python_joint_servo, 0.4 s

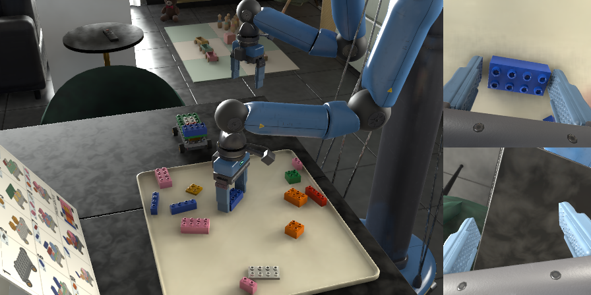R joints 29 -19 130 0 -111 -59, 283 -328 839, 1 -1 -100, -50 87 -1, 94. L joints -6 7 92 0 -99 -38, 475 174 771, 0 1 -100, 69 72 0, 78. Torso joints 673. Base. Camera 747 1131 1542, -21 -82 -53, -97 26 -1
right.servo_j([0.507, -0.324, 2.267, 0.000, -1.930, -1.025])
right.gripper.move(0.094)
left.servo_j([-0.108, 0.115, 1.614, -0.007, -1.733, -0.656])
left.gripper.move(0.078)
torso.move(0.673)
base.move(0.000, 0.000, 0.000)

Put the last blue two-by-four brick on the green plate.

left.servo_j([-0.107, 0.114, 1.615, -0.006, -1.729, -0.656])
left.gripper.move(0.052)
